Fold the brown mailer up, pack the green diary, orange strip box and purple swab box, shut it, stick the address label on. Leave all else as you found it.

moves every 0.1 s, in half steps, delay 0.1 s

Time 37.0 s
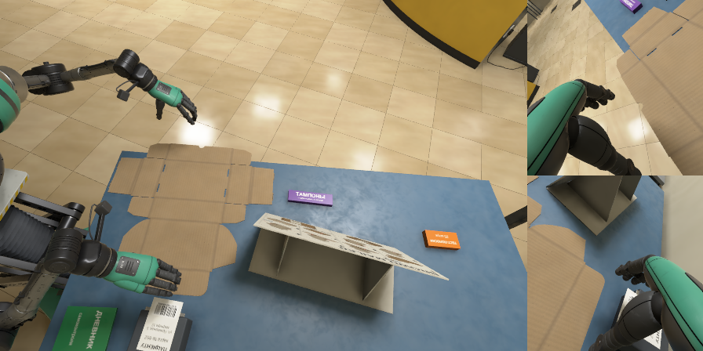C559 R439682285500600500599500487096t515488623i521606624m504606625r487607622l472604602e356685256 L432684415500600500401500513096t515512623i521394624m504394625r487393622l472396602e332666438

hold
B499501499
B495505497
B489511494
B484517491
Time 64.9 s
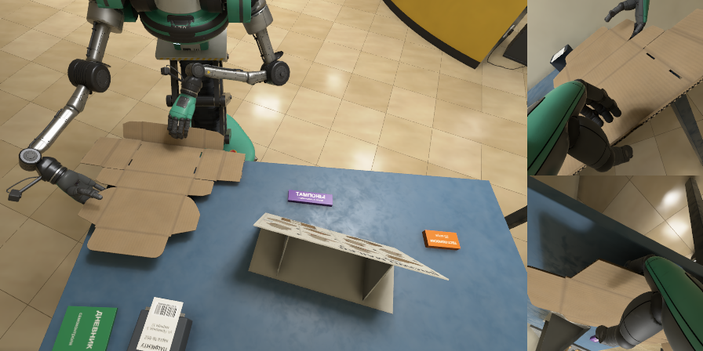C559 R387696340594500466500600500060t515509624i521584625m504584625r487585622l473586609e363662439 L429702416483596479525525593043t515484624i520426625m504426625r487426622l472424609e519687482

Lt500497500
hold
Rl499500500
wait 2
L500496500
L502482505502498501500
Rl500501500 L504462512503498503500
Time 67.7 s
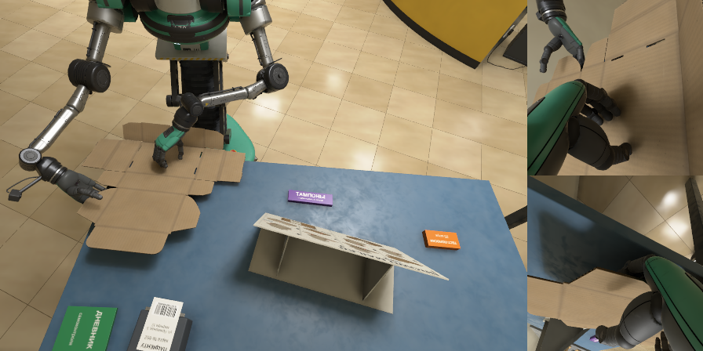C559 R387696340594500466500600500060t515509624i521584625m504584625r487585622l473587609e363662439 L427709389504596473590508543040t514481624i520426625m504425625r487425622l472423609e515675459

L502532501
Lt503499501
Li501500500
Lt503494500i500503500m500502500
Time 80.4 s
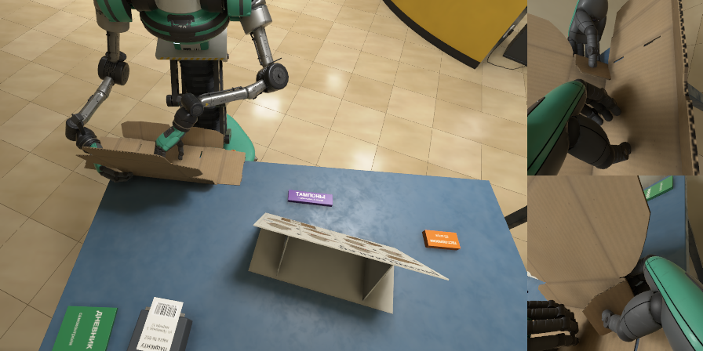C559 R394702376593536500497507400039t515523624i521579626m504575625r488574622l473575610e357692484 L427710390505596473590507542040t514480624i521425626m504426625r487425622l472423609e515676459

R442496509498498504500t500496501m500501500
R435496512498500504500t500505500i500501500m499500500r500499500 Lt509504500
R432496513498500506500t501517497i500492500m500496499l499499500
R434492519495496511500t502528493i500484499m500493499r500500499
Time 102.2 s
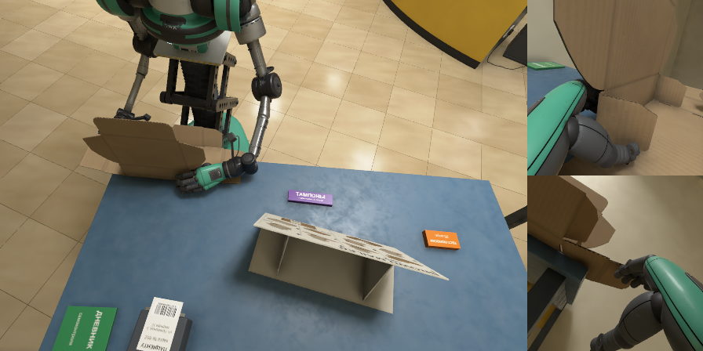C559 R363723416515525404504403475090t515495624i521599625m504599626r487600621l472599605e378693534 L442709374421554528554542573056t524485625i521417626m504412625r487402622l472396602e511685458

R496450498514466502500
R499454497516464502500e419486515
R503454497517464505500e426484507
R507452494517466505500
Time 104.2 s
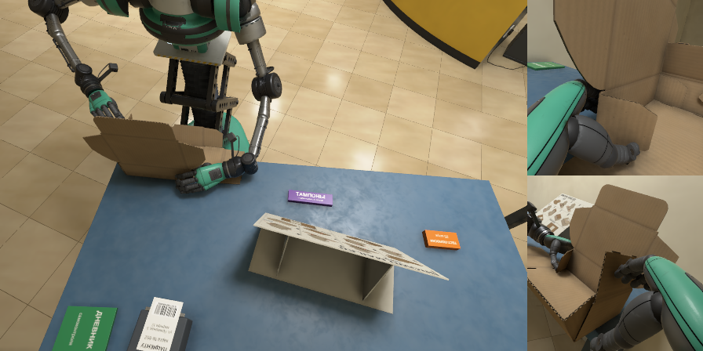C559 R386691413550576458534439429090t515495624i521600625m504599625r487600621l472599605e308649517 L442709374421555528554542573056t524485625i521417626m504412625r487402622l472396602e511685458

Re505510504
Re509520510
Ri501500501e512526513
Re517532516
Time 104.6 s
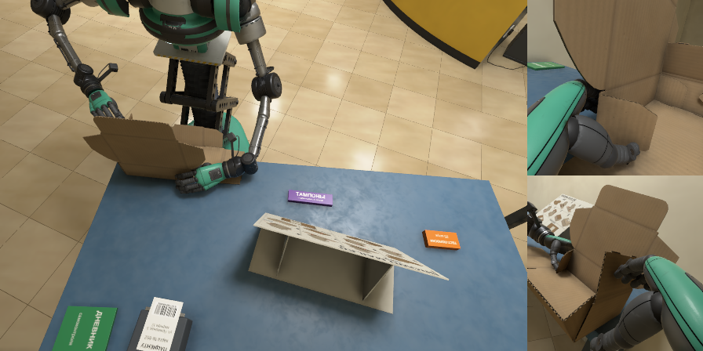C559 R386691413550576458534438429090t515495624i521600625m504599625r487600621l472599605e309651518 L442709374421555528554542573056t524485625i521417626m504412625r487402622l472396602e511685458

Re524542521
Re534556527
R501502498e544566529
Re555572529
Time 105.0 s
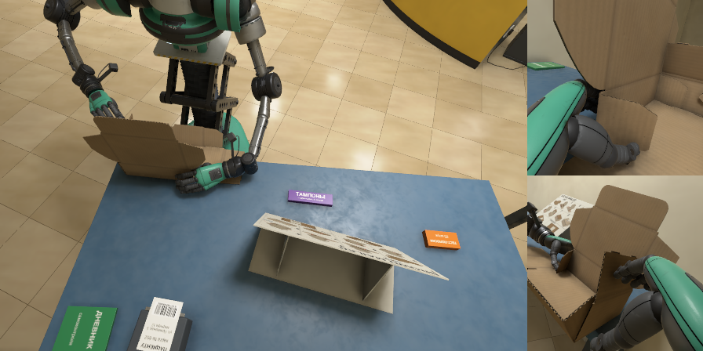C559 R386691413550576458534438429090t515495624i521599626m504599625r487600621l472599605e316664524 L442709374421555528554542573056t524485625i521417626m504412625r487402622l472396602e511685458

R501500498i500500499e567574527
Re575574522
Re571562516
hold
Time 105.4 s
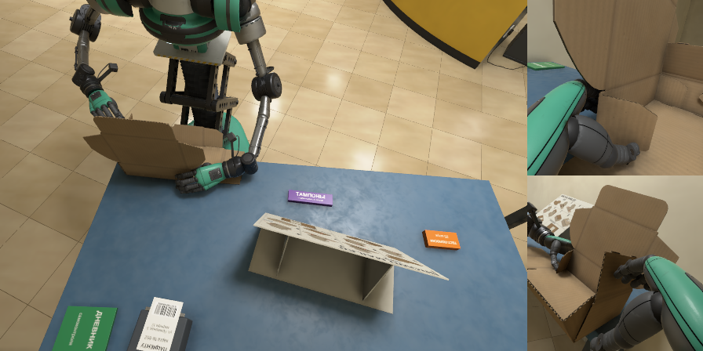C559 R386691413550576458534438429090t515495624i521599625m504600625r487600621l472599605e331678529 L442709374421555528554542573056t524485625i521417626m504412625r487402622l472396602e511685458

hold
hold
R521508506503506493500
R543516517506514485500i501500501
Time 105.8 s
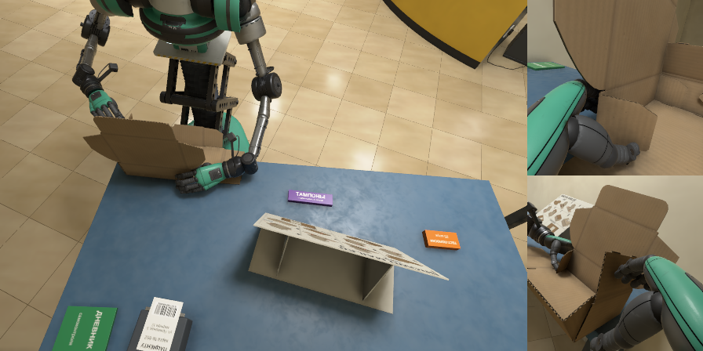C559 R386691413550576458533438428090t515495624i521599625m504600625r487600621l472599605e333680530 L442709374421555528554542573056t524485625i521417626m504412625r487402622l472396602e511685458

R552518521509520484500e562526538
R551516518508520486500e579532539
R545512507509524489500i502498501
R537508493514528493500i502498500
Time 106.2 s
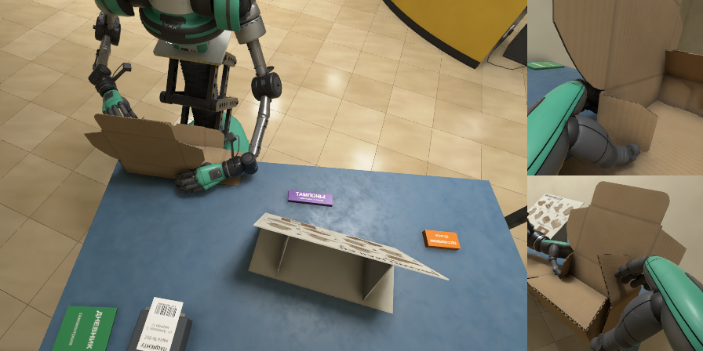C559 R395694417552572454515439422090t515495624i520600625m504600625r487600621l472599605e349686538 L442709375421555528555542572056t524486625i521418626m504412625r487402622l472396602e511684458

R528500479518528499500 Li500495499
R522498468521524502500e605532469 Li499493498
R514494454521516506500e556530436 Li499492498
R507492445524508510500m500499500e514528411
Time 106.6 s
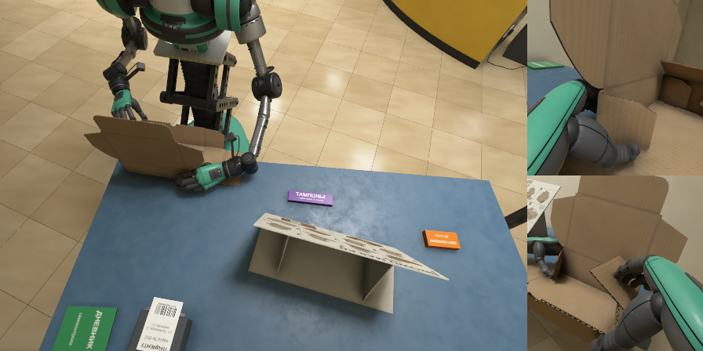C559 R400694413546576454500448415091t515493624i522598625m504600625r487600621l472599605e368692537 L443709375421555528555542572057t525485625i521414625m504412625r487402622l472396602e511684458

R504494452524500516500t500502501e482520406 Li501501501
R507500466522494520500e462508413 Li502508502
R508502481520490525500e452500422
R509504489521486528500t502506502i499501500m500498501e459498425 Li500507501
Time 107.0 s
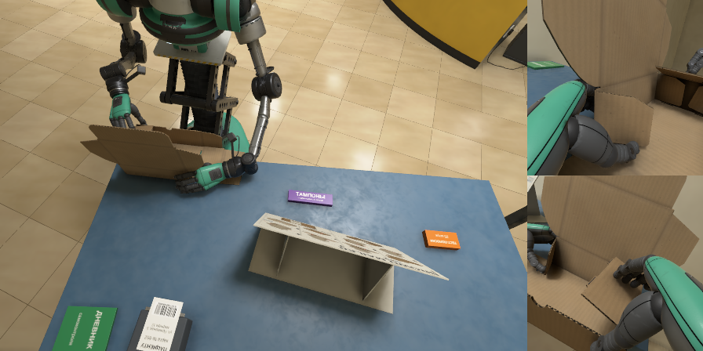C559 R401693404535588467504464407093t514491624i522598625m504600625r487600621l472599605e364696515 L442709375421555528555542573057t525484625i521411625m504412625r487402622l472396602e511685458

R509506493520486530500 Li500510500
R509506493519486527500t501506501 Li500513499
R508504497512490518500t500504501i500499500r500499500l500499500 Li500515499
Rt500507501i500496501m500498500r500494500l500496502 Li501516499
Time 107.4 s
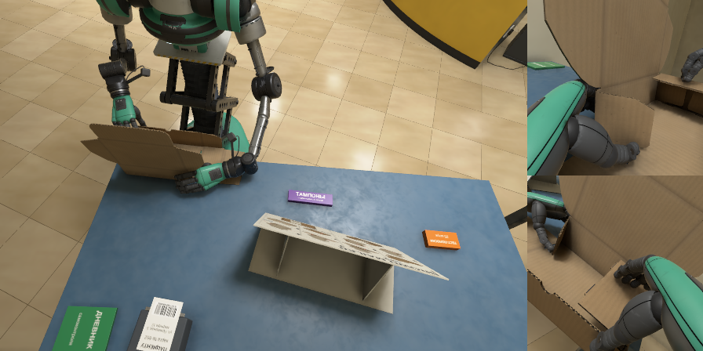C559 R402695404519597482519478404090t516494625i521599625m504599625r487600621l472599605e360695503 L442709374421554528554542573057t524485625i521414625m504412625r487402622l472396602e511685458

R500502500504498502500t500512502i500493501m500496500 Li501516499
hold
Rt500508501r500497500l500498501
Rt500503500
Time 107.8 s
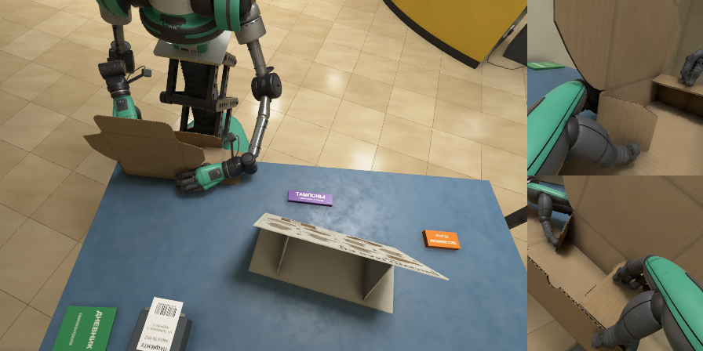C559 R402695404517597483520480404080t515500626i521593626m504598625r488595621l472595607e360695503 L442709374421555528555542572056t524486625i522418625m504412625r487402622l472396602e511685458

R501502498502496501500t500501500i500501500m500498500
R493504506505478509500t500499500i500503500m501500500r500500501l500501499
R485506511509460515500t499495499i500507499m500503500r500505501l500505498
R481508510508448518500t499492498i500508499m500505500r500507500l500507496
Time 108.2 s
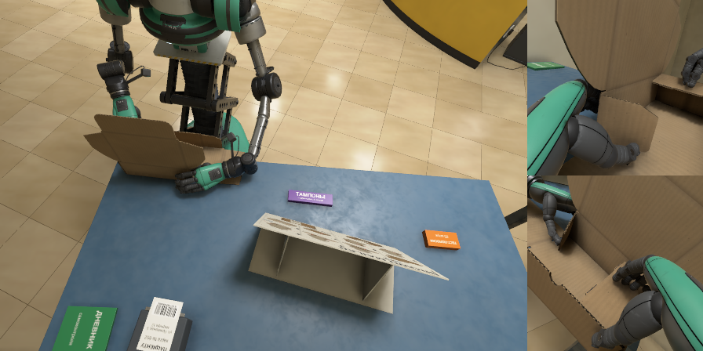C559 R401695405515598487531483406082t516499626i521595626m504598625r487596622l472594608e355693500 L442709374421555528555542572056t524486625i522418625m504412625r487402622l472396602e511685458

R481506503506446517500t499492498i500506499
R481504492504444517500t499494499m500502500r500504500l500505498
R482502486501444513500t500498500m500501500r500502500
R483502482499444513500
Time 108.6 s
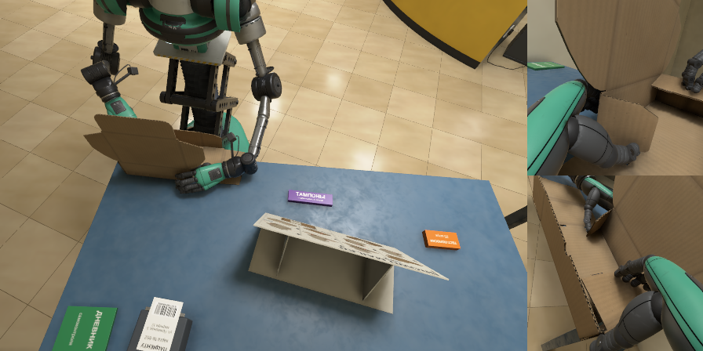C559 R397696405505600494567492426096t515490624i521602625m504603625r487603622l473600605e346687491 L442709374421555528555542572056t524486625i522418625m504412625r487402622l472396602e511685458

R485502483499448513500
R490500487499468508500t500501500
R498500495499488502500m500499501
hold
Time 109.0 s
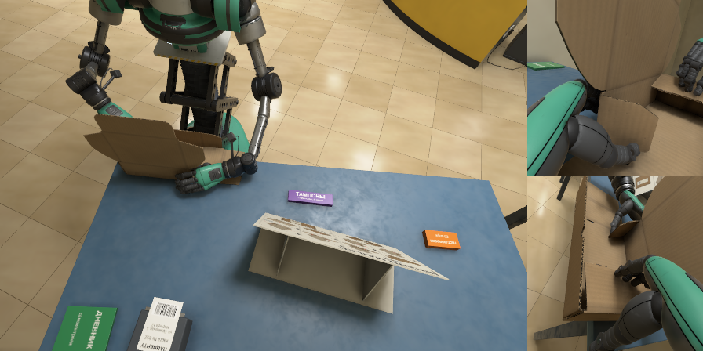C559 R394696403500600494586497449096t515491624i521602625m504603625r487603622l472602604e343684485 L442709374421555528555542573056t524486625i522418625m504412625r487402622l472396602e511685458

hold
R500506494499492502500t500505500i500496500m501497500r500497500l500501500
R502508490498482504500t500510501i500491500m500492500r500492500l500497502
R503510488498476506500t500514500i500488500m500488500r500488500l500492504
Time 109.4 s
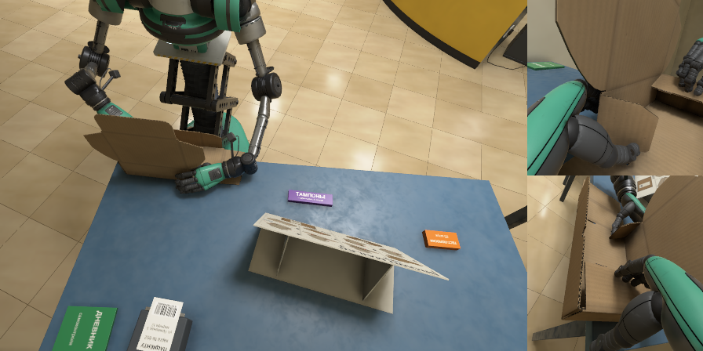C559 R394696402500600493588497453091t515495624i521599625m504601625r487601622l472602603e343683483 L442709374421555528555542573056t524486625i522418625m504412625r487402622l472396602e511685458

R503510488498476506500t500512500i500488500m500488500r500488500l500490504
R501510487498476504500t500504500i500495500m500488500r500490500l500490504
R501508487497478503500t500504500i500495500m500495500r500495500l500492502
R498512488496480505500i500496500m500495500r500497500
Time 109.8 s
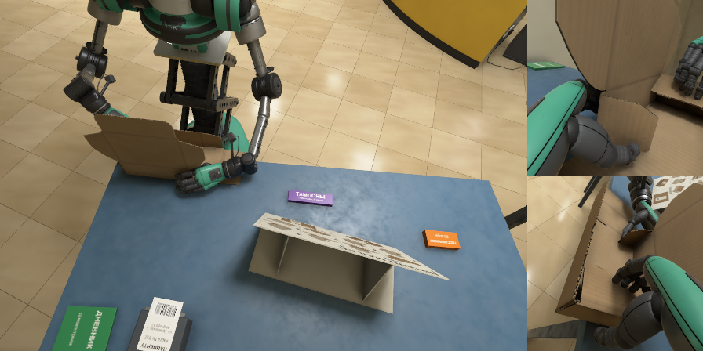C559 R395698399499600491595499470068t515506624i521588625m504590625r487587622l472590609e343681479 L442709374421555528554542573056t524486625i522418625m504412625r487402622l472396602e511685458

R498518488496482505500t499500500i500499500m500499500l500498500
R496526490497486503500t500509500i500495500m500497500
R495530491497490501500t500507500r500496500l500497500
R494536493497492501500t500507500r500496500l500496500
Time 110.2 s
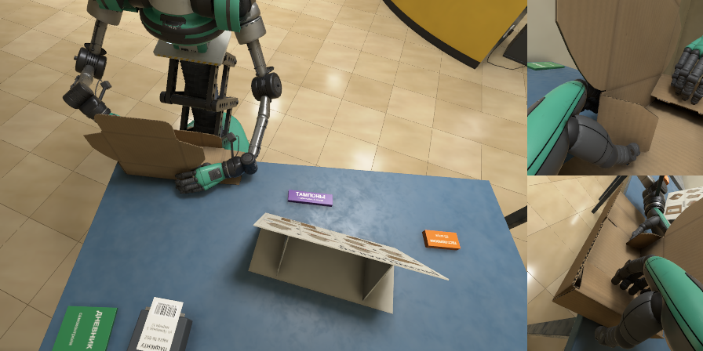C559 R394702397498599488598500482058t515512625i521584625m504587625r487585622l473586609e343680478 L442709374421555528554542573056t524486625i522418625m504412625r487402622l472396602e511685458

R493538495t500495500i500501500m500498500r500501500l500501500
R494526498499498502500
hold
hold
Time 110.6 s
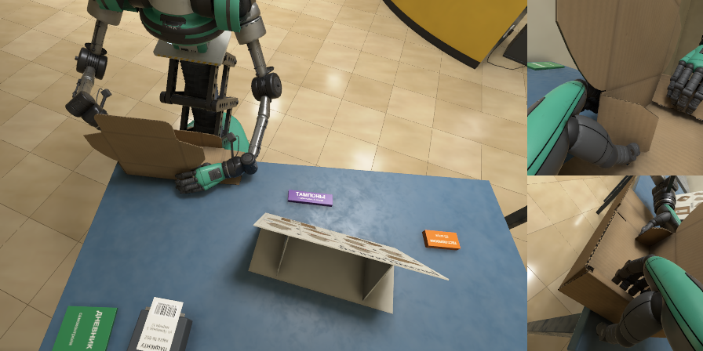C559 R393708397498599487599500485059t515510625i521585625m504585625r487585622l473587609e343681479 L442709374421555528555542573056t524486625i522418625m504412625r487402622l472396602e511685458

R500502500500500500500i499500501
Rt501508500i500501500m500501500r500493500
Rt503523500r499488501
R501500498t503526499i500497500m500497500r498485498
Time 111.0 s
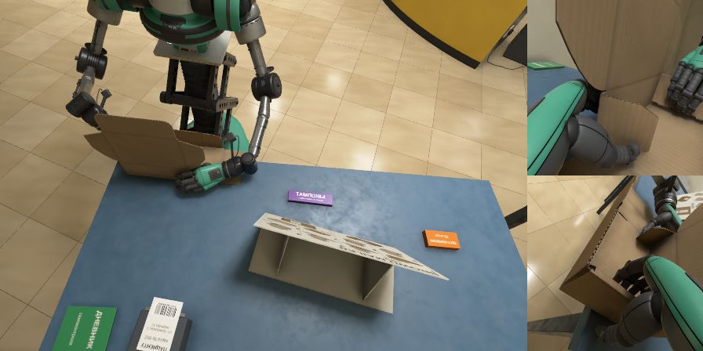C559 R393708397498599487599500485052t516518625i521586625m504585625r487580622l473587609e343681479 L442709374421555528554542573056t524486625i522418625m504412625r487402622l472396602e511685458

Rt503525498i500487501m500489501r498483497
Rt502525496i502491502r498483496
Rt502530492i501483498m500484496r500484495
Rt502532489i500483497m500484495r501485494
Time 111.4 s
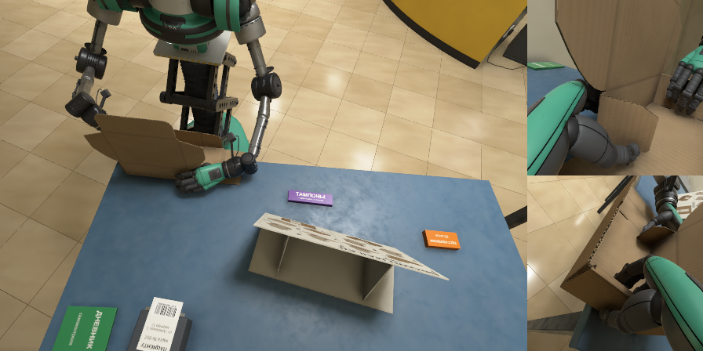C559 R392708397497599487599501485025t518533626i522573626m504572625r484568620l470586609e343681479 L442709374421555528555542573056t524486625i522419625m504412625r487402622l472396602e511685458

Rt501532488i499483496m500485494r503485494
Rt500533488i499484495m501485493
Ri499484494m501485492r502490496
Ri499485493m501487492r501492497
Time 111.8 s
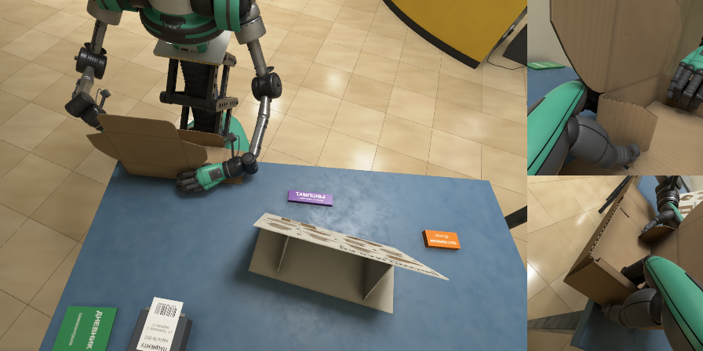C559 R392708397497599487599501485004t518540625i522558623m504559619r486559617l471586610e343681479 L443708374421555528555542573054t524487625i522422625m504412625r487402622l472396602e511684458

hold
hold
Rt499521492i499491496m500492495r501494497
R503496497t500508498i500497499m500498499r500498499l501500500
R503494497t500500499i500501500m500501500r500501500l500501500
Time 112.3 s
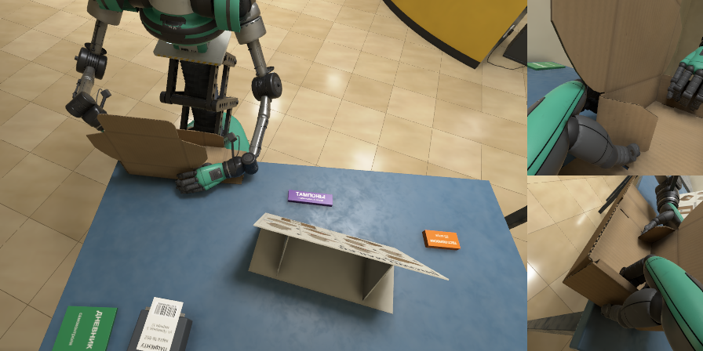C559 R393708397497599487599501485005t518537626i522557622m504557619r485558617l471586610e343681478 L443708374421555528554542573054t524487625i522422625m504412625r487402622l472396602e511684458

R503490497t500499500i500502500m500502500r500502500l500502500
R503482497501502498500t500500499i500502500m500502500r500503500l501503500
R502472496505504498500t499500499i500503500m500503500r499503500l501503499e507498488
R502456496510506497500t499496499i500507501m500507502r499507502l501504499
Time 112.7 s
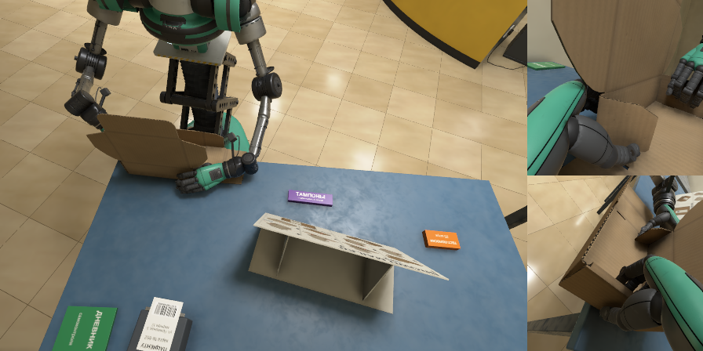C559 R393705397498599489599500484011t518534626i523559622m504560619r485561617l470589609e344680477 L443709374421555528554542573054t524487625i522422625m504412625r487402622l472396602e511685458

R501444498514508497500t498486498i499512502m500513504r500509503l501504499
R499442497514514497500t497486498i499511503m500512505r501509503l501505498
R496448498512522496500t498492499l502502499
R497460503510532497500t499500500i499501501m500502502r501502502l502499500
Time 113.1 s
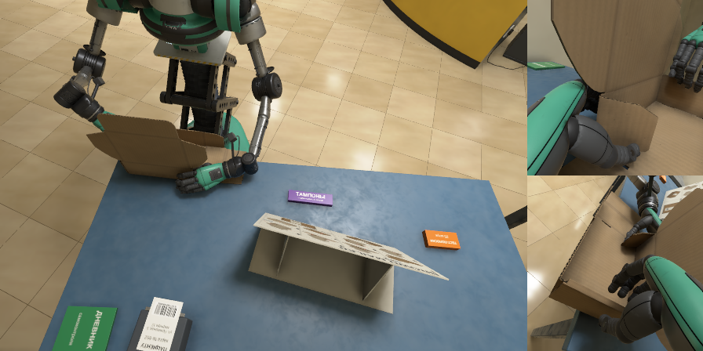C559 R393693397500600498596500474037t516521624i522572625m504573624r486571620l471593608e344678472 L443709374421555528554542573054t524487625i522422625m504412625r487402622l472396602e511685458

R495472507506540500500i499498500m500499501r502500501l502498501
R495482507502548501500m500497501l501498501
R495486507500550500500i500499500m500497500l501496501
R495492507500546500500m500498500
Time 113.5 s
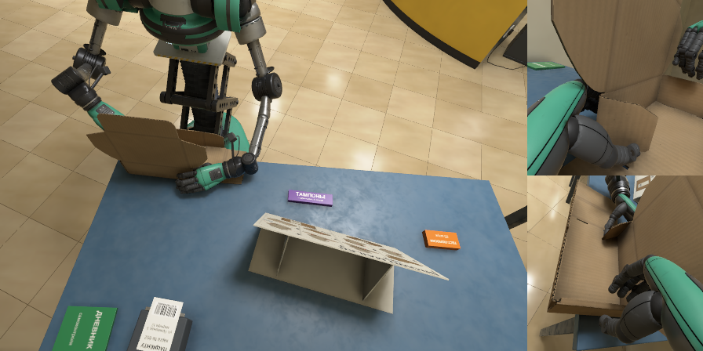C559 R392688398500600500582500443033t516523624i521570625m504571625r488571621l472590609e343680477 L443709374421555528554542573054t524487625i522422625m504412625r487402622l472396602e511685458

R495498507500540500500l500497500
R498510504500526500500l500496500
R499518502500512500500l500496500
R500514500l500495500
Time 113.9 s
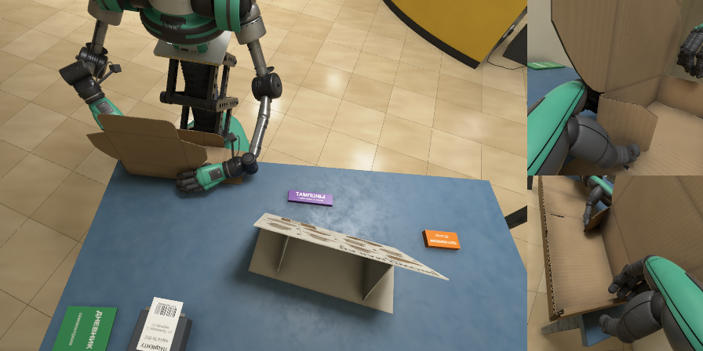C559 R392689399500600500569500428032t516523624i521570625m504571625r488571621l473584609e343682481 L443709374421555528554542573054t524487625i522422625m504412625r487402622l472396602e511685458

R500506500l500496500
Rl500496500
Rl500496500
Rl500496500
Rl500496500
Rl500496500
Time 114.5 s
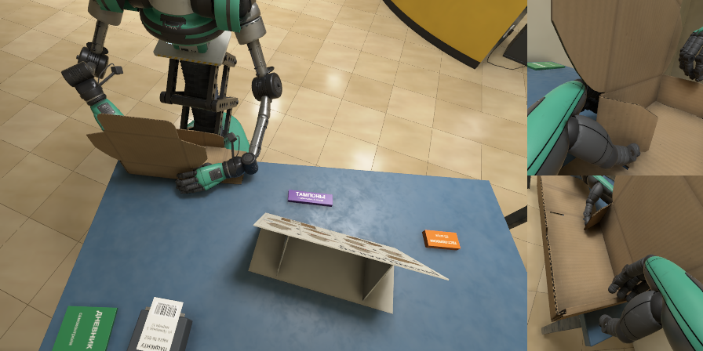C559 R392690400500600500569500428032t516523624i521570625m504571625r488571621l473575609e343682481 L443709374421555528554542573054t524487625i522422625m504412625r487402622l472396602e511685458

R500500500l500497500
Rl500498500
hold
R498500499
hold
R500502500
R500508500
R500514500
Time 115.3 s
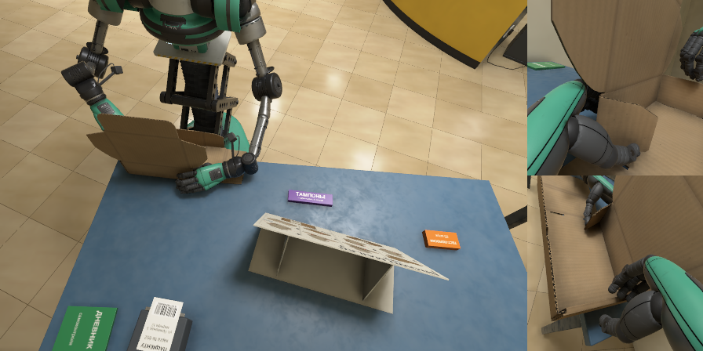C559 R391690400500600500569500428032t516523624i521570625m504571625r488571621l472573609e343682482 L443709374421555528554542573054t524487625i522422625m504412625r487402622l472396602e511685458

R498516499
R498516499
R498520499
R497520501m500501502
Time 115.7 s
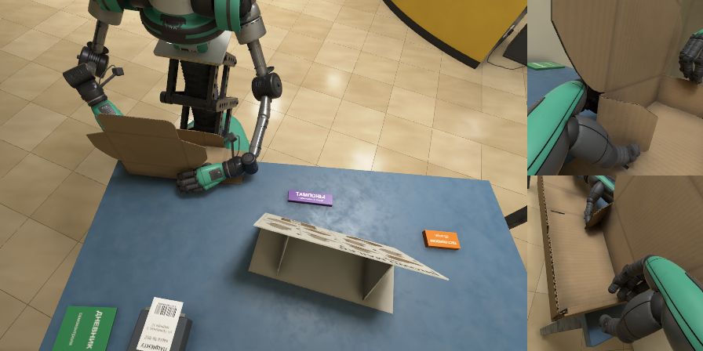C559 R392692400500600499569499428032t516523624i521570625m504569623r488571621l472573609e343683483 L443709374421555528554542573054t524486625i522422625m504412625r487402622l472396602e511685458

R497522501m500502503
R497524501m500503504
hold
R495524502m500504505
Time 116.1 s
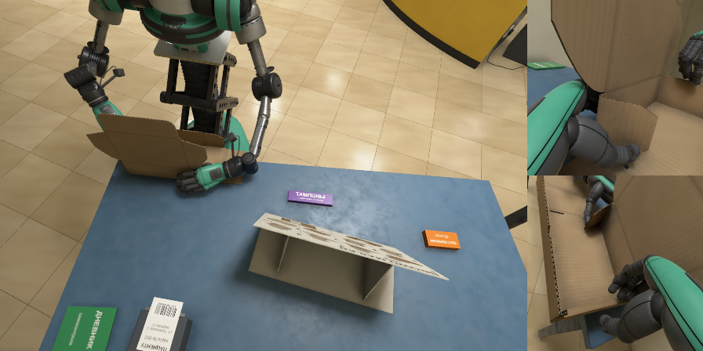C559 R392692399501600498569498428031t516523624i521570625m504568623r488571621l472573609e343683483 L443709374421555528554542573054t524486625i522422625m504412625r487402622l472396602e511685458

Rm500505505
R495526502m500506505
Rm500506505
Rm500507506
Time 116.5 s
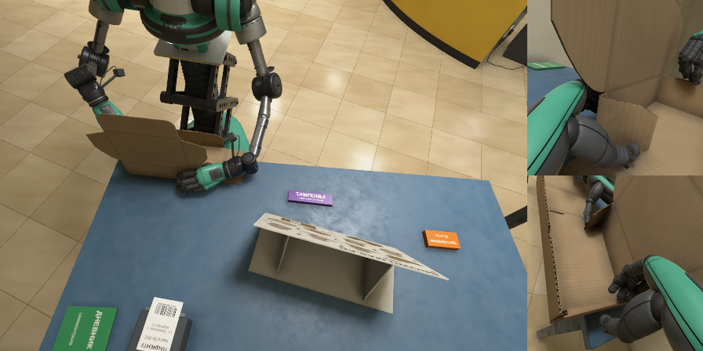C559 R392692399501600497569497428031t516523624i521570625m504568623r488571621l472573609e343683483 L443709374421555527554542573054t524486625i522422625m504412625r487402622l472396602e511685458

R495526502508502501500m500508506
hold
Rm500509506
R495520502t499496500i500504500m500514506r500504500l500504500 Lt495502500i500497500
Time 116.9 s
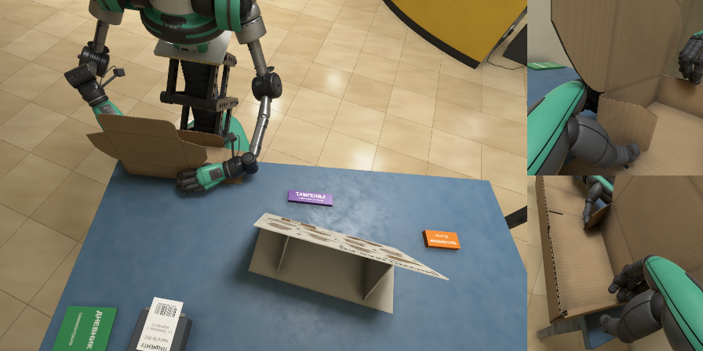C559 R392692399501600497569497428031t516523624i521570625m504568624r488571621l472573609e343683484 L443709374421555527554542573054t524486625i522422625m504412625r487402622l472396602e511685458

R495504502m500516506 Lt501500500i500501500
R503492497m500516505 Lt500501500i500499500m500499500r500499500
R519484490504498502500t500499500m500515503 Lt499504500m500498500r500498500
R543478485497494503500m500500498 Lt497506501i500499500m500497500r500497500
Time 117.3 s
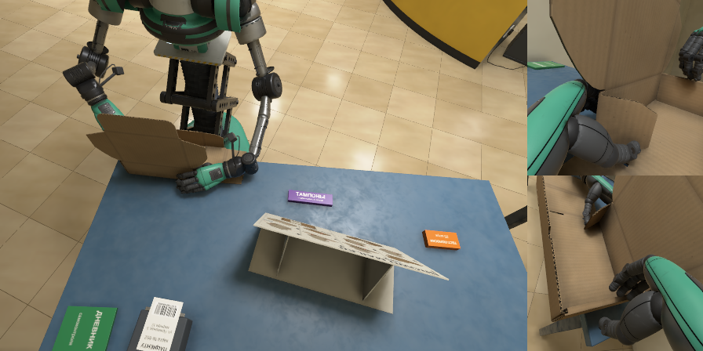C559 R392691399500600500569499427044t515520624i521574625m504582630r488575621l472577609e344682481 L442710375421555528555542572053t528484625i522420625m504412625r487401622l472396602e511685458

R567480479492490503500m500492496
R573496475490490503500m500491497 L499506502t495507501m500501500r500501500
R560518479491492501500m500495498 Lt494508500m500502500r500503500
R538544487 Lt493510500m500503500r500504500l500501500
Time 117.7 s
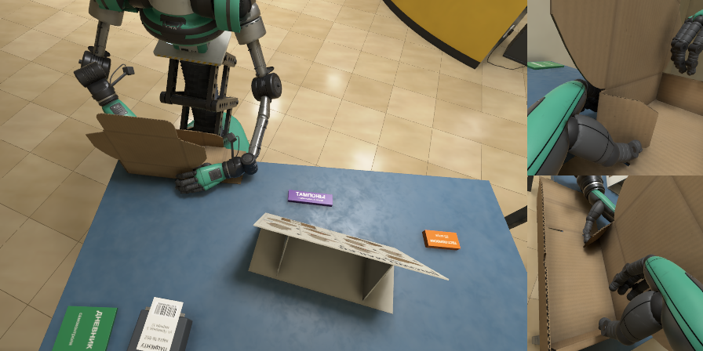C559 R405688395498600494573497432040t515519624i521574625m504576626r488575621l472577609e350682474 L442710375421555528555542572055t528484625i522419625m504410625r487400622l472396602e511685458

R515568495 Lt492510500r500504500l500502501
R503578499 Lt492511500r500504500l500502501
R500576500 Lt491512500r500504500l500501500
R500564500 Lt491512500r500504500l500501500
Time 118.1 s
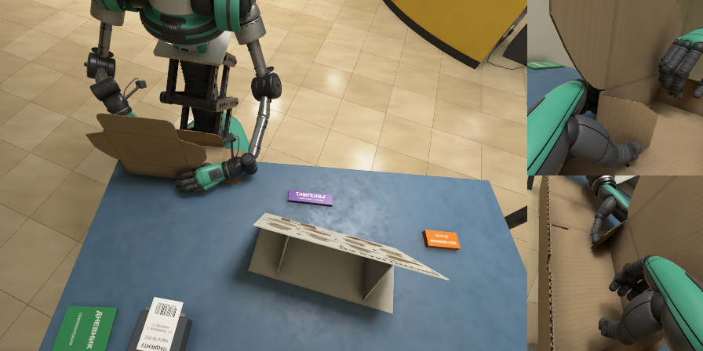C559 R409702393498600493574496433040t515519624i521574625m504575625r488575621l472577609e351685479 L442709375421555528555542572055t527485625i522419625m504412625r487405622l473401605e510685458

R500546500 L502508501t490513500r500504500l499501500
R500532500 L503502499t490514500r500504500l499500500
R500524500 L502492494t489514500r500504500l499500500
R499526502 L504488491500498500500t490513500r500504500l499500500
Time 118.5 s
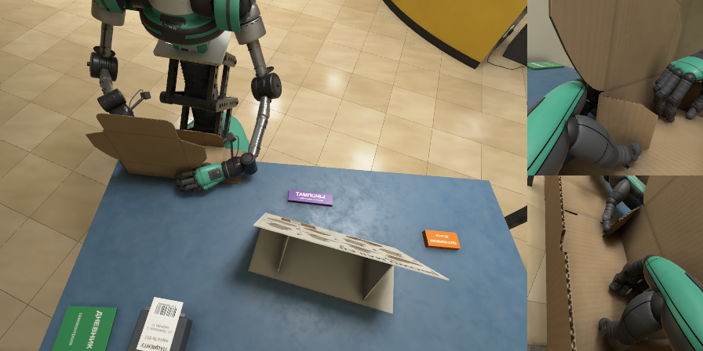C559 R409710393499600492574496433040t515519624i521574625m504575625r488575621l472577609e351686481 L442708375421555528555542572059t525489625i522419625m504412625r487410622l473405607e511684457

L503488488501494503500l500501500
R498526499500500500500 L503490486506488507500r500501500l500501500
Rt502500501 L501492487512480513500t498500500l500501500e505508524
L499494491514474519500t501497500l499500500
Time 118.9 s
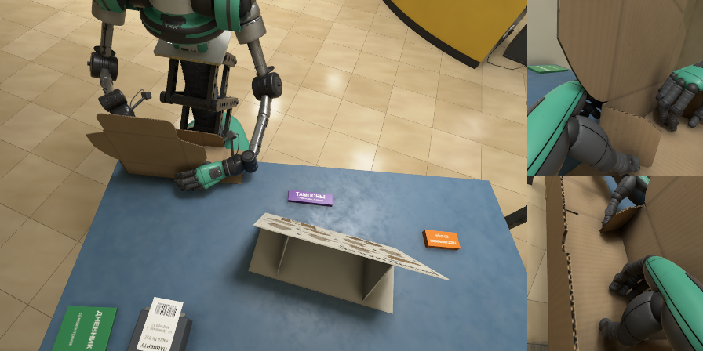C559 R409710393497600492574497433041t514519624i521574625m504575625r488575621l472577609e351686481 L442705373418551524549542576070t517501625i522419625m504412625r487413622l473410609e511685460

L499496491514472519500t504494500l499499500
Rt502501501 L492498484511476515500t505493500
L480498475509484510500t505492500
L476500473t505493500
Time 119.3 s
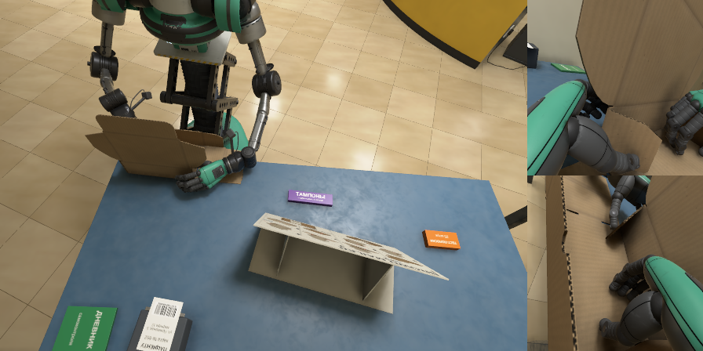C559 R409710393497600492574497433040t514519624i521574625m504575625r488575621l472577609e351686481 L441704370409539512529540587065t520496625i522419625m504412625r487413622l473411609e509688465

Rt503501502 L483502478501498503500t504493500
L491502485t503494500
Lt502495501
L503502499
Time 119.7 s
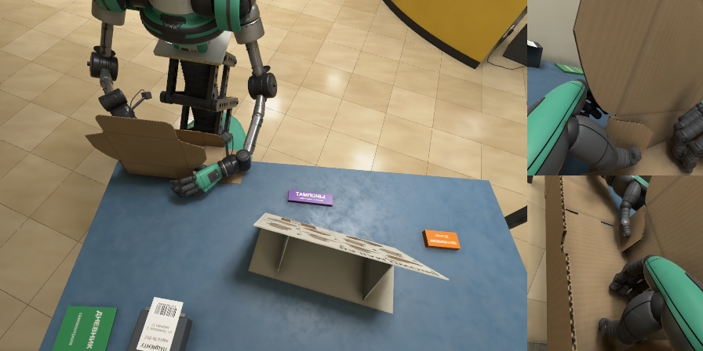C559 R409710393497600492574497433040t515519625i521574625m504575625r488575621l472577609e351686481 L438703367408537511527539588059t524490625i522419625m504412625r487413622l472410609e507688462

L512502507
Rt503501500 L530502516t501498500
L548502526
L564502524503500499500t500500499
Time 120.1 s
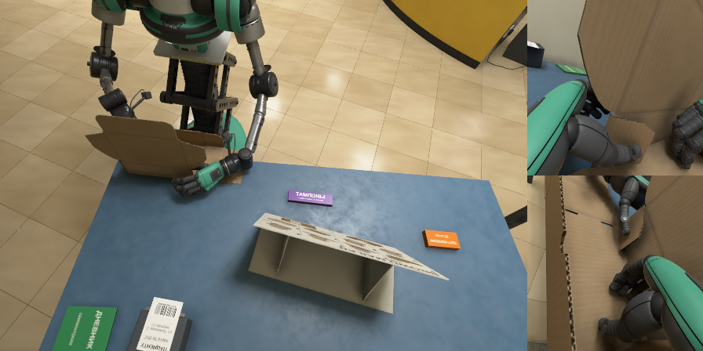C559 R409710393497600493574497433040t515519625i521574625m504575625r488575621l472577609e351686481 L442703370408538511527539588057t526488626i522419625m504412625r487413622l472410609e511689467

L579498508504500495500t499501500
Rt503500500 L582490501512498486500t497503500i500498500
L574480508524496473500t494504500i500494500e590450513
L564472517532494463500t493504499r500499500
